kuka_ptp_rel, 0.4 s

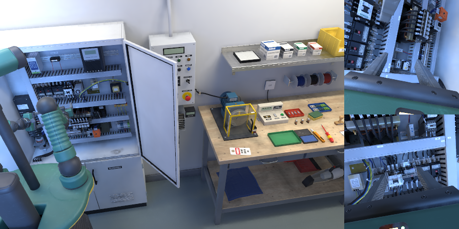R joints -30 27 -11 124 6 -51 -1, 643 -11 1220, 95 25 -17, -26 96 -6, 74. L joints 53 30 57 134 -10 -30 78, 588 128 1170, 84 -31 -44, -47 -2 -88, 69. Torso joints 757. Base. Camera -888 -684 2259, 80 -3 -60, -6 -100 -3

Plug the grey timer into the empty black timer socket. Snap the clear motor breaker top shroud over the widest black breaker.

R: PTP_REL {A1 1.93, A2 2.77, A3 11.61, A4 -14.48, A5 20.36, A6 0.45, A7 -17.41}
R: GRIP(69.3)
L: PTP_REL {A1 11.64, A2 -2.93, A3 2.68, A4 3.11, A5 -3.32, A6 9.66, A7 4.36}
